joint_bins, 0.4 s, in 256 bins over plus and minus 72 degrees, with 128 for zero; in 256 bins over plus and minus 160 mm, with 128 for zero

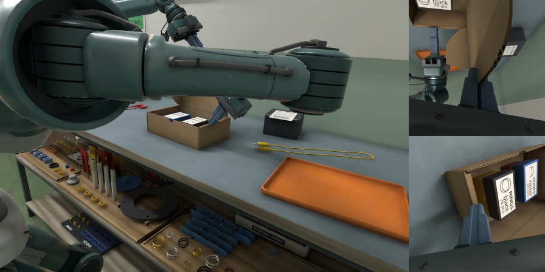R joints 86 48 -89 96 -66 63 -139, 488 -113 84, 0 59 -81, 0 81 59, 0. L joints 106 26 -88 71 121 -66 -50, 577 17 271, 18 -65 -74, 97 1 23, 2. Torso joints 320. Base. Camera -111 -560 307, 73 59 -34, 64 -77 4

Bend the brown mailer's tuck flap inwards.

128 128 128 128 128 128 128 1 134 145 113 171 82 172 147 1 128 128 128 128
